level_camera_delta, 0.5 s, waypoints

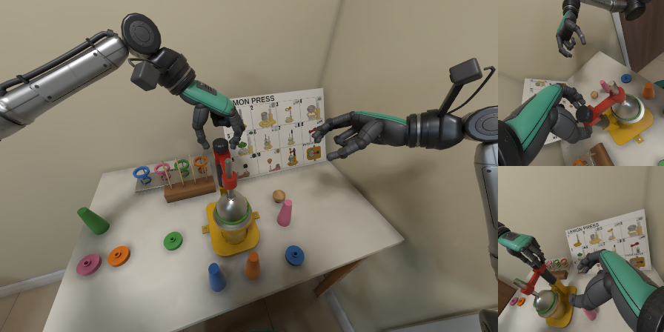R 169 230 315, -82 56 -12, -15 1 99, 53, tips 15 13 125, 23 80 125, 6 80 125, -10 40 66, -21 39 59. L -65 245 340, -2 100 -1, -98 -2 -19, 45, tips 15 -17 124, 24 -77 126, 6 -77 125, -10 -41 64, -22 -40 58. Base. Camera 523, 1 68 73, 100 -1 0

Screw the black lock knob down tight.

R500500500500500500499t500499500i500500500r500500500l501500499 L500499500502375500501t500500500m500501500r500501502l501501502 B500500500
